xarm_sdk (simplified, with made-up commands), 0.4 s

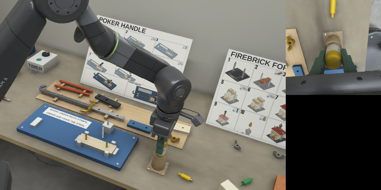R 134 -573 96, 0 0 -100, -82 58 0, 31. Base. Camera -494 -298 772, 77 -24 -59, -23 -97 10
arm.set_servo_cartesian([133.7, -572.6, 96.0, 180.0, 0.1, -125.3])
arm.set_gripper_position(243)
base.move(0.0, 0.0, 0.0)

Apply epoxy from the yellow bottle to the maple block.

arm.set_servo_cartesian([134.0, -572.6, 104.2, 180.0, 0.1, -125.3])
arm.set_gripper_position(220)
base.move(0.1, 0.1, 0.0)
